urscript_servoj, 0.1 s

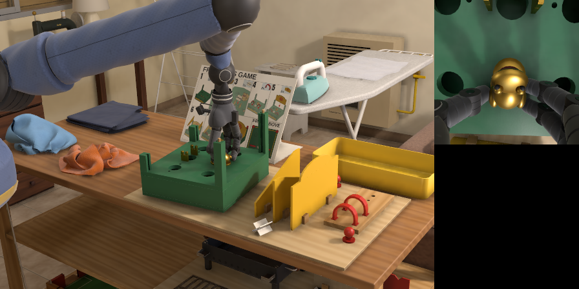R joints -18 110 2 116 -65 10 135, 550 -623 116, 2 2 -100, 97 -23 2, 41, tips 0 -33 176, 15 30 178, -15 32 178. Torso joints 659. Base. Camera -1088 -1122 807, 89 28 -35, 29 -96 -4
servoj([-0.3092, 1.9129, 0.0415, 2.0316, -1.1430, 0.1693, 2.3638])
rq_move(186)
set_thumb([0.000, -0.033, 0.176])
set_index([0.015, 0.030, 0.178])
set_middle([-0.015, 0.032, 0.178])
set_torso([0.659])
set_base([0.000, 0.000, 0.0000])

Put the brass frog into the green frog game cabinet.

servoj([-0.3073, 1.9108, 0.0395, 2.0316, -1.1429, 0.1683, 2.3628])
rq_move(187)
set_thumb([0.000, -0.034, 0.176])
set_index([0.015, 0.031, 0.178])
set_middle([-0.015, 0.033, 0.178])
